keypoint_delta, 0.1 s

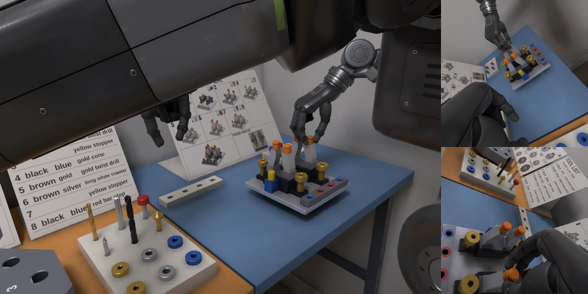R 211 275 757, -5 100 2, -98 -4 -17, 13, tips 15 32 124, 24 60 125, 6 58 124, -10 43 56, -22 42 51. L -96 175 523, -1 100 0, -73 0 -68, 14, tips 15 -26 124, 15 -67 126, 6 -43 74, -10 -40 66, -21 -39 59. Base. Camera 425, -2 36 93, 100 4 0

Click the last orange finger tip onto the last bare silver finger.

R500502500506500501497499499t500497500i500503500m500503500r500500500l500500500 L500500500t500501500i499501500m500500500r500500500l501501499 B500500500
